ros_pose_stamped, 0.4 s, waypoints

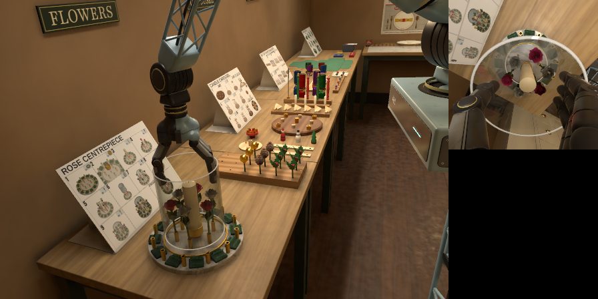R 711 1 232, 1 1 -100, -94 -34 -1, 120, tips 0 -62 181, 30 79 179, 0 81 178, -30 79 179. Camera 377 817 692, 23 -88 -41, -97 -22 -7
pose: {position: {x: 0.7115, y: 0.0007, z: 0.2321}, orientation: {x: -0.818, y: 0.575, z: 0.000, w: 0.006}}
gripper: {position: 0.1197}
thumb: {thumb_x: 0.0000, thumb_y: -0.0620, thumb_z: 0.1807}
index: {index_x: 0.0303, index_y: 0.0790, index_z: 0.1795}
middle: {middle_x: 0.0000, middle_y: 0.0810, middle_z: 0.1778}
ring: {ring_x: -0.0303, ring_y: 0.0793, ring_z: 0.1794}

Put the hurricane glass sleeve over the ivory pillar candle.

pose: {position: {x: 0.7107, y: 0.0011, z: 0.2152}, orientation: {x: -0.818, y: 0.575, z: -0.001, w: 0.006}}
gripper: {position: 0.1523}
thumb: {thumb_x: 0.0000, thumb_y: -0.1150, thumb_z: 0.1592}
index: {index_x: 0.0303, index_y: 0.1226, index_z: 0.1555}
middle: {middle_x: 0.0000, middle_y: 0.0816, middle_z: 0.1777}
ring: {ring_x: -0.0303, ring_y: 0.1224, ring_z: 0.1554}
